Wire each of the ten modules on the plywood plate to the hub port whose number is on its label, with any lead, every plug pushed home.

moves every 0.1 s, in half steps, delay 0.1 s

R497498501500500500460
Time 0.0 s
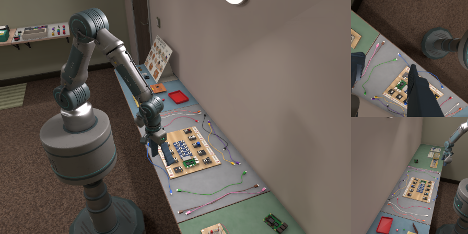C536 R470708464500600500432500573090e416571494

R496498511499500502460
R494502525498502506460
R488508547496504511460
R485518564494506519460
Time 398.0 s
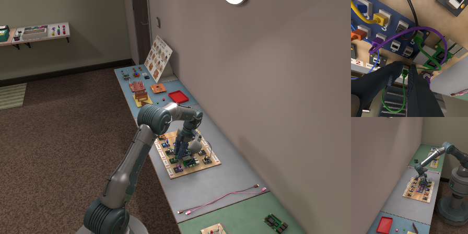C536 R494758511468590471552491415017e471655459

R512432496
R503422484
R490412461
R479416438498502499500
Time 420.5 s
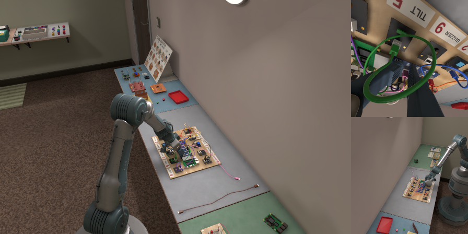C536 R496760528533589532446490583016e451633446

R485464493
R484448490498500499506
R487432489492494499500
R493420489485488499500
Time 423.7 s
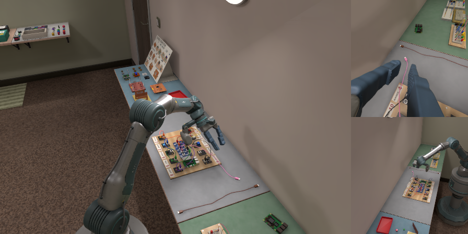C536 R546728493552570452419524447022e467643451

R537530466471472499500
R536534468471472499500
R538538468471474499500
R538540468471474499500
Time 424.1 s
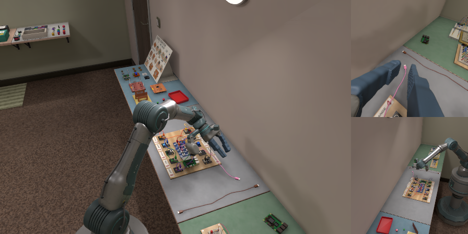C536 R554735487562560449431511429022e469646452

R538546468471472499500
R537552470471472499500
R534556474473476499500
R531556477477478499500
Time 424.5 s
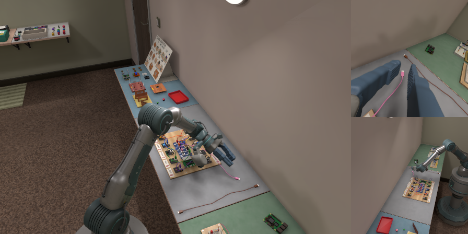C536 R562744482572549451446496416022e474651454

R525552481481482500500
R522546484485484499500
R516534491490490499500
R509522492492492499500
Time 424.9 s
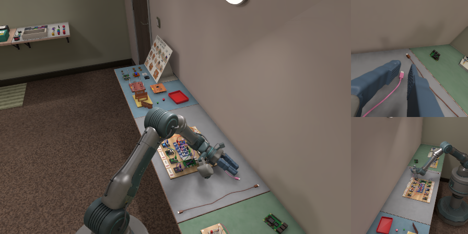C536 R568755478578542454457483411022e479657457

R503508497
hold
R501498498
hold
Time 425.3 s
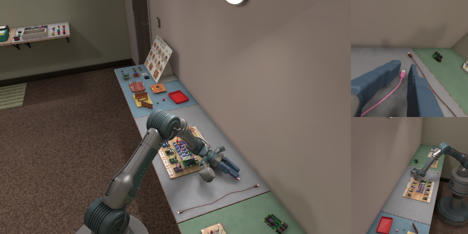C536 R569759477580540456460480410022e480660458

hold
R503506497500500500493
R506514496500498500500
R506518496
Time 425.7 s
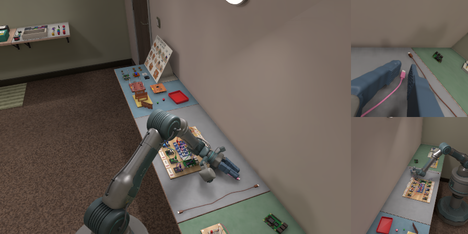C536 R570760477580540456460480410016e481660458

R505512497
R503508499
R501506498
R499504497
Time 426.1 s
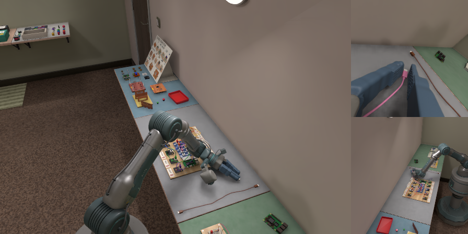C536 R571762477581540456461480410015e482662458

R499504497
R499504497500500500500
hold
R499504497499500502493
R499504497499500502500
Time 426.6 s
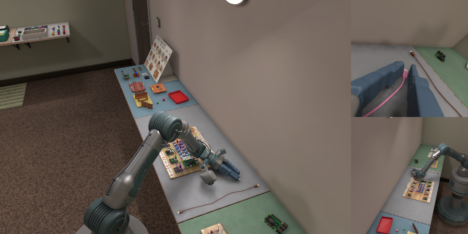C536 R571762477581539457461481410015e482663459

hold
hold
hold
R497500497500500500497
